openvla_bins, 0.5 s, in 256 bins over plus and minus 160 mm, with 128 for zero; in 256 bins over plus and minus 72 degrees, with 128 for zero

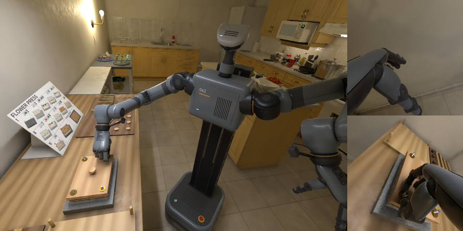R -323 205 783, -8 85 52, 7 53 -85, 8, tips 17 28 108, 25 61 109, 6 45 65, -13 42 58. L 409 263 458, -8 84 53, -42 -51 75, 96, tips 17 13 122, 29 -106 123, 6 -107 125, -18 -107 121. Camera 1548, 8 -85 -53

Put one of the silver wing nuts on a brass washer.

128 128 128 128 128 128 51 127 120 129 129 137 129 128 127 131 128 127 131 128 128 128 128 128 128 255 128 128 128 128 128 128 128 128 128 128 128 128
